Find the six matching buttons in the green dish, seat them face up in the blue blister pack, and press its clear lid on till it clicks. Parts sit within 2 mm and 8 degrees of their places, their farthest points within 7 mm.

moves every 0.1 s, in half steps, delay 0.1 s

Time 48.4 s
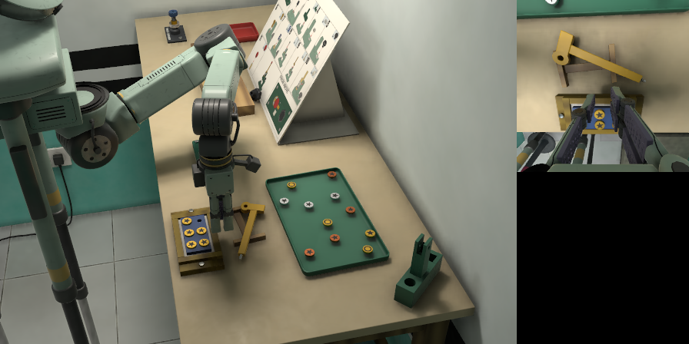C537 R479720499500600500520500402026e475671589

R610500501
R610502501
R610502501
R609500499
R609500499
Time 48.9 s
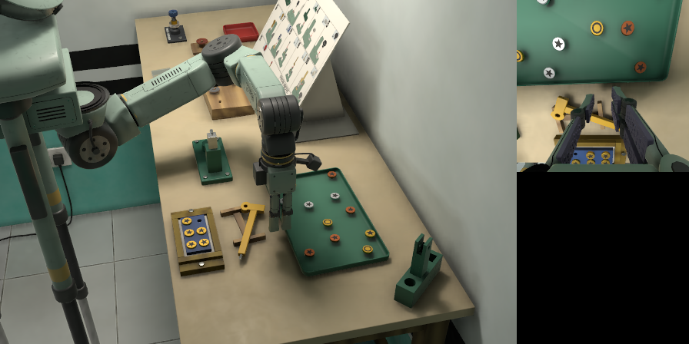C537 R508720499499600500520500402028e479675583

R610502501
R610502501
R609502499
R603502499
R591506499
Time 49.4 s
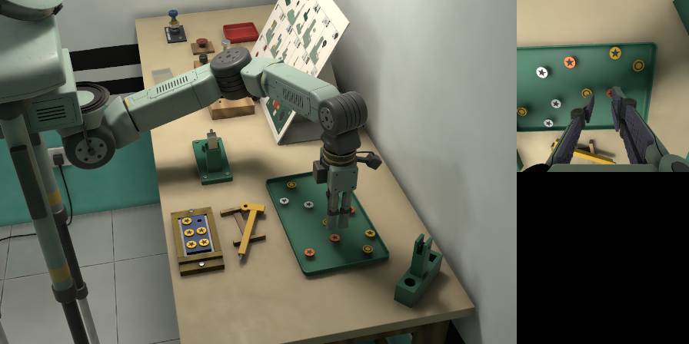C537 R540720500499600500520500402028e485677567

R564512498
R535514500
R514510499
R504504498
hold
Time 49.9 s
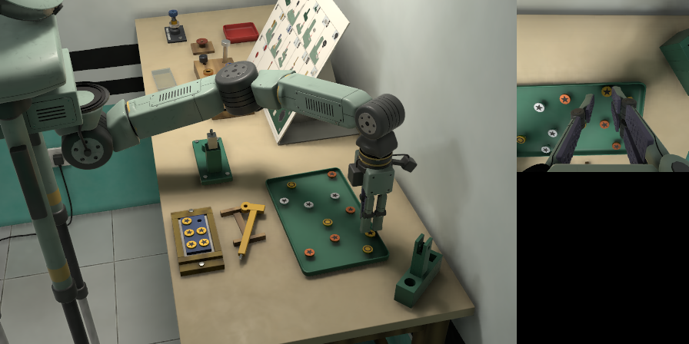C537 R552723500500600500520500402028e487679560

hold
R493506507
R487510515501500499500
R487514515
R492514509
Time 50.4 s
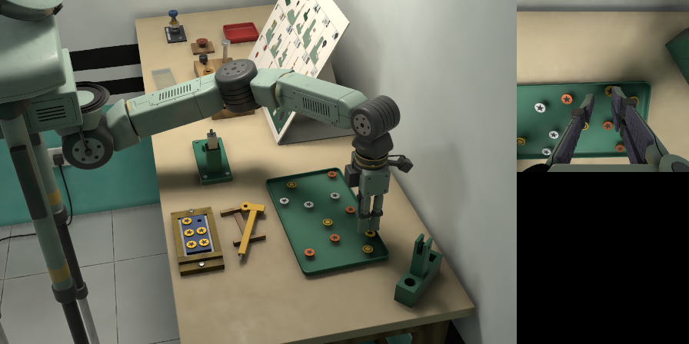C537 R550724502501600500520500402028e486679563

R496516504
R499514501
R500508500
hold
hold
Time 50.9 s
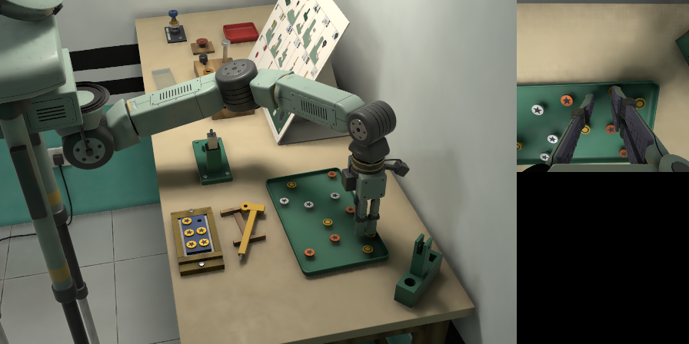C537 R549727502501600500520500402028e486681566

hold
hold
R500502500
hold
hold
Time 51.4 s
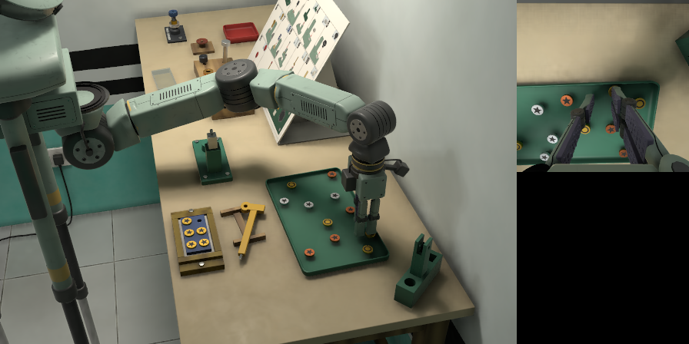C537 R549727502501600500520500402028e486681566

R497502500
R494502503
R493502505
R490502505
R489502506
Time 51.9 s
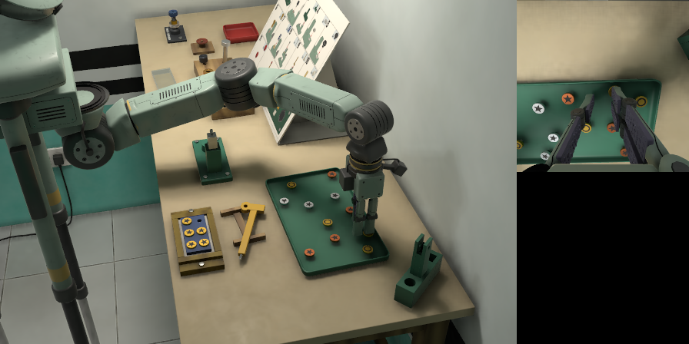C537 R548727503501600500520500402028e486681567

R489502506
R490502505
R490502505
hold
hold
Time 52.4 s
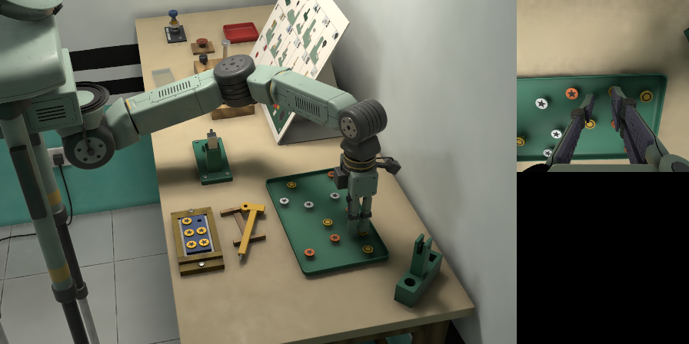C537 R546727504501600500520500402028e485680570

R500496500
R501488499
R508482491
R516482482
R519490479500500503500
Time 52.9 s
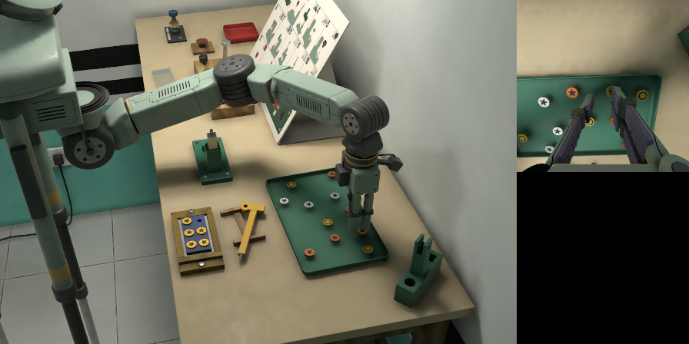C537 R547724503501600500520500402028e485679569

R516496482
R509498490
hold
hold
hold
R501510501499498499500
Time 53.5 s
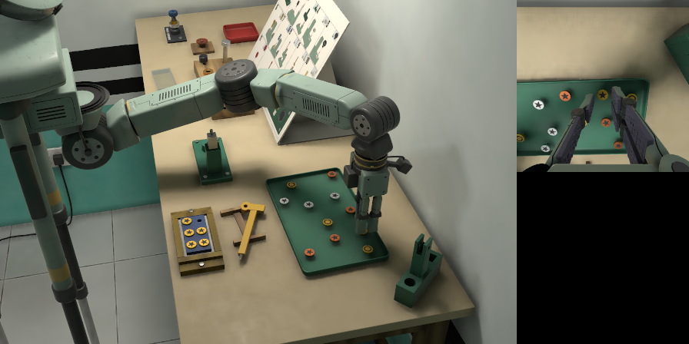C537 R549723500499600500520500402028e486679562

R501520501
R500522500
R500518500501500499500
R500510500
R500506500
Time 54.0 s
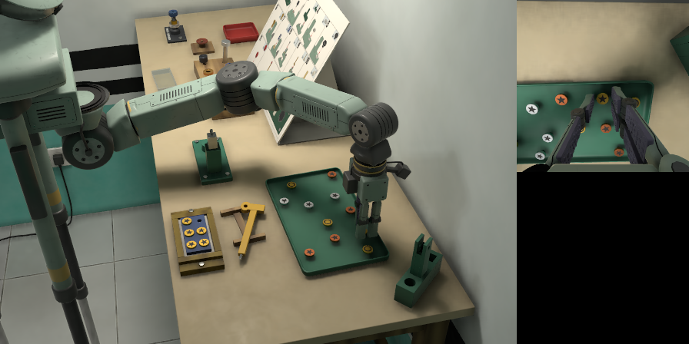C537 R550728500500600500521500402028e487681564

hold
hold
R500500500500500500488
hold
hold
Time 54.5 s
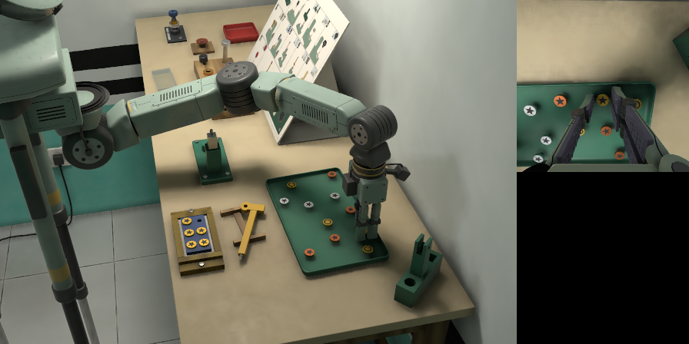C537 R550728500501600500521500402027e487681564

hold
hold
R500500500500500500496
R500496500
R500482500
R497464500
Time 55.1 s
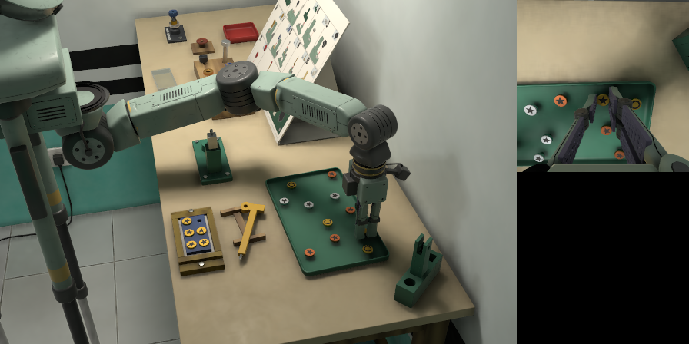C537 R550727500501600500521500402020e487680564

R476452503
R449452505500498500500e489480533
R423468508
R406488509500498503500
R394500509500498503500
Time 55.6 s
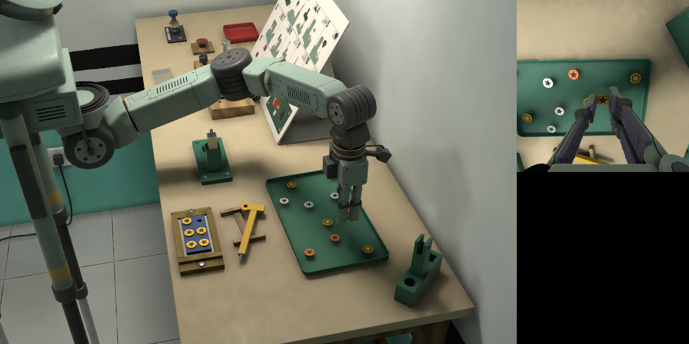C537 R537718501502600500522500402020e484676570

R394502509500498503500
R391500509500498503500
R394500509500496503500
R394500509
R393502511e479496538
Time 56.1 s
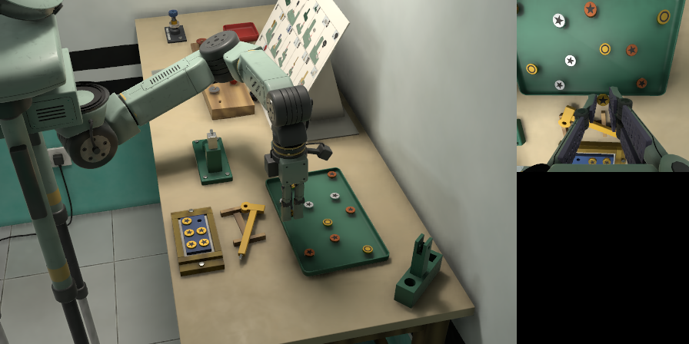C537 R509718504502600500525500403020e477673586

R391502509500498503500e479498538
R394500509
R394500509500498503500
R394500509500496503500
R400504509
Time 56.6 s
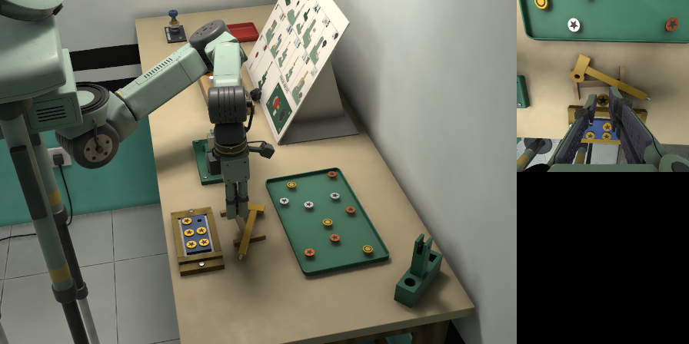C537 R481718506502600500526500403020e471670595

R413508507e491496513
R439516504
R466522502
R486518501
hold
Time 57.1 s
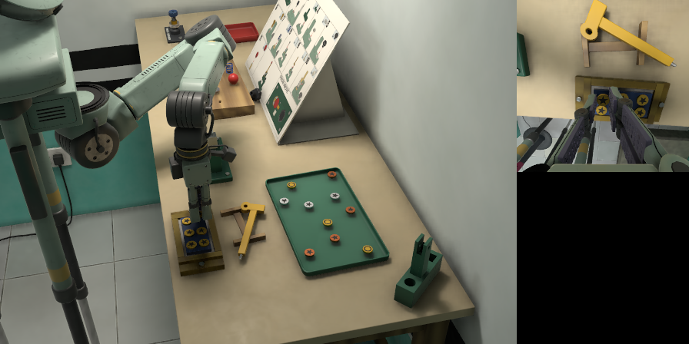C537 R464721508501600501527500404020e469668597

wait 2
R501502499
R501506499
R500508500
R500508500
R500510500
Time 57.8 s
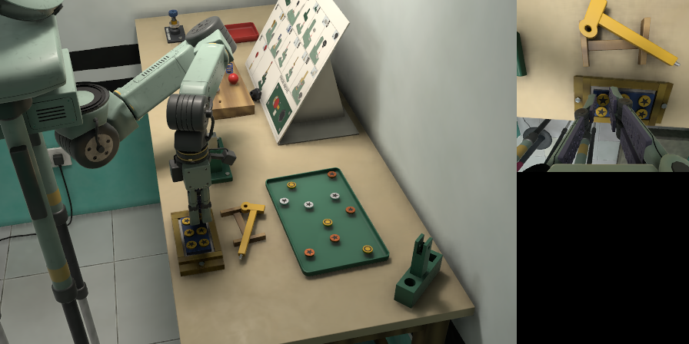C537 R464723508500600500527500404020e469669597

R500510500
R500508500
hold
hold
R500500500
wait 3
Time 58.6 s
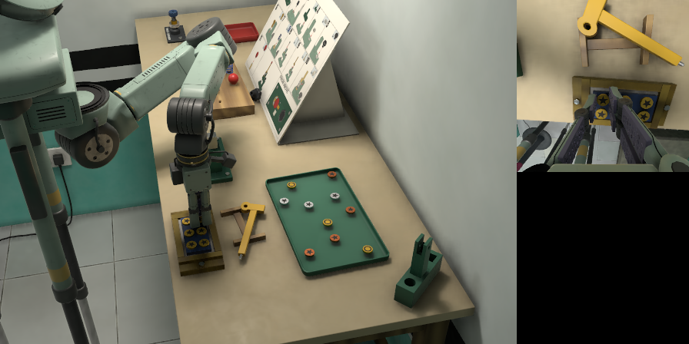C537 R464724508500600500527500404020e469670597

R500500500500500500510
R500500500500500500505
hold
hold
R500494500
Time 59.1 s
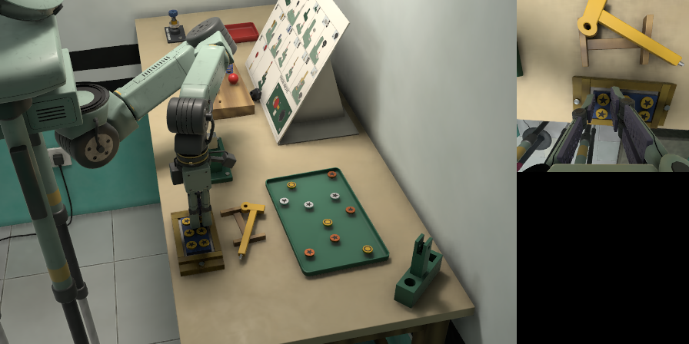C537 R464724508500600500527500404025e469670597

R501478501499500499500
R502458510498504496500
R503438527497508492500
R506422544497512486540
R508414553495514485540e461500543
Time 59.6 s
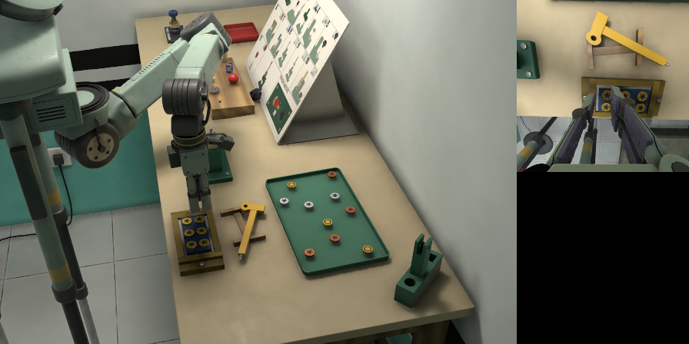C537 R464714511505600498523497403025e466668600

R507414561497516486540e463510547
R509420568498516485539e450506555
R511430575501516482500e428490559
R509450579509518481500e413480556
R511468586516520479500e410486554
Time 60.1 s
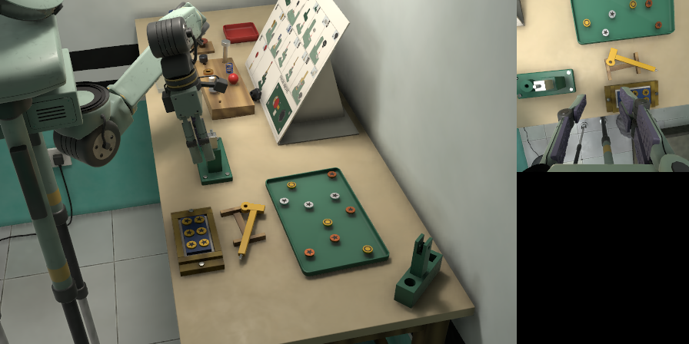C537 R467693529520598494508492401059e452668615

R513484590519522479500e399490551
R513494593522522479500e384494554
R509498594522522479500e372502548
R504498596522522482500e365510542
R499498596523522486500e361514533
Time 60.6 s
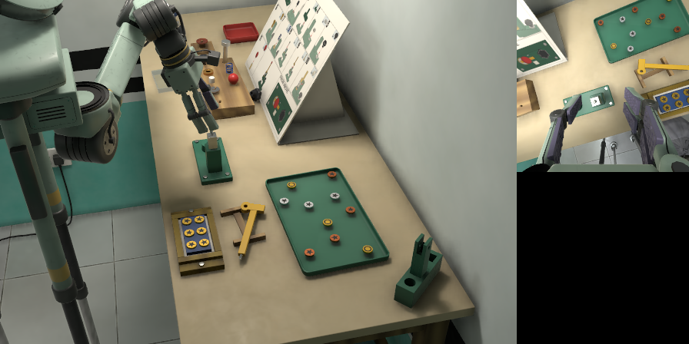C537 R469690554538592505487511401069e423666629

R489498595524522492500e372518519
R478500596527520500500e383514507
R469502599530520509500e384502491
R465504598532518513500e379496482
R462510595526518513500e390512481
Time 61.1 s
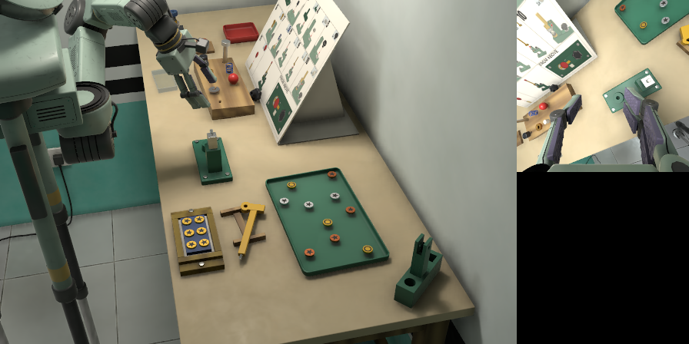C537 R464690580541589519468533411069e389670633

R460518594515522516500e393528481
R459524595506526517500e390532470
R462528592499526516500e405532468
R463532591499526516500e422530470
R462534592498526517500e436524472
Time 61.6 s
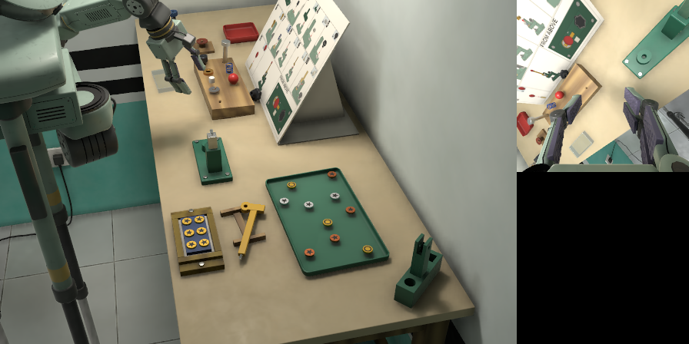C537 R452697608532593517443534425069e356679625

R462534590498524517500e451516474
R462534590496524516500e465512479
R463534591498526517500e472504483
R463536594499526516500e481496485
R463536591499526516500e490488488
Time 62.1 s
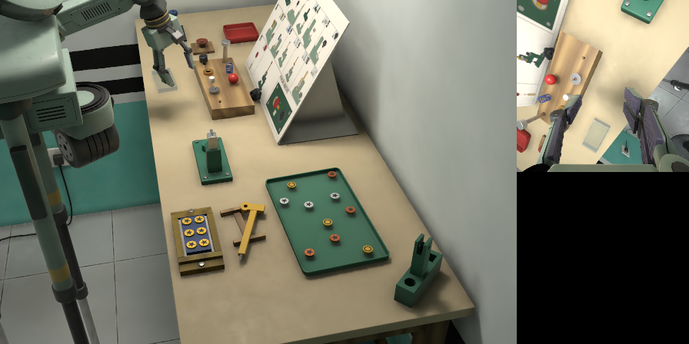C537 R443705631522597508424523439069e347682620

R462536592498526517500e498484493
R462534592498526517500e506478497
R462534595499526518500e515486508
R465534589499526518500e522502517
R470534578498526517500e528492517
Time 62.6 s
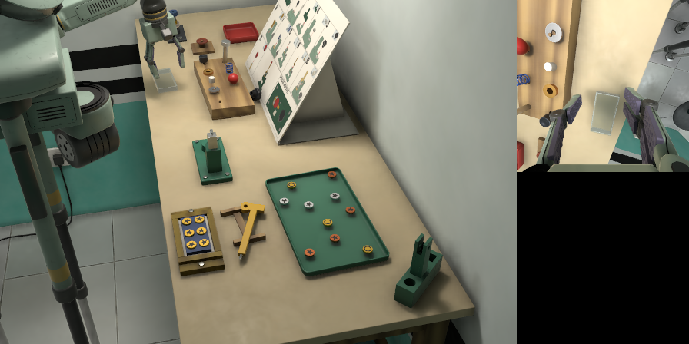C537 R432715656508600502409508458069e347679619

R477532563499522513500e520480508
R485528543502516510500e514486505
R491524524
R499512510
hold
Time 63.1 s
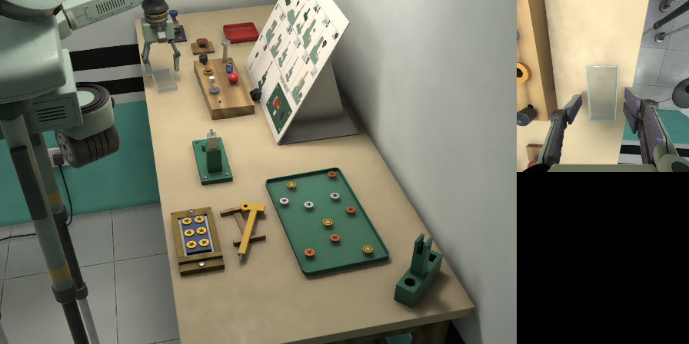C537 R426723668500600500404500472069e351678621

hold
R503500500
hold
hold
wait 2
R500518503
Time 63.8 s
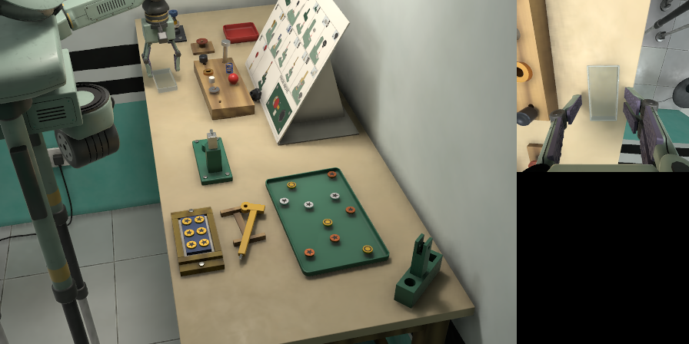C537 R427722668500600500404500472069e351678622

R499534504
R497534503497498500500
R499520501
R500510500500500500500
R500508500
